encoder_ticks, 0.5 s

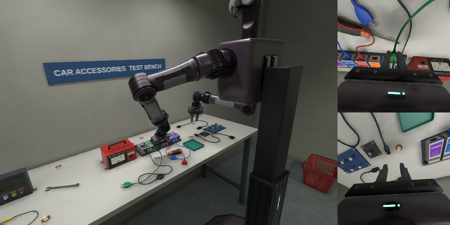R joints 13 3 -21 91 -27 -91 64, 519 -87 153, 23 -6 -97, 26 97 0, 34. L joints 57 70 -107 106 -18 -33 107, 430 322 79, 44 2 -90, -3 100 0, 18. Torso joints 945. Base. Camera -402 769 610, 80 -53 -29, -57 -82 -5
2196,2085,1804,3086,1736,1012,2771,34,2702,2844,825,3251,1845,1671,3270,18,945,0,0,2048

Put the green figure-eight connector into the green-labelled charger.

2194,2086,1804,3090,1736,1011,2772,34,2696,2710,827,3105,1837,1698,3307,0,944,0,0,2048
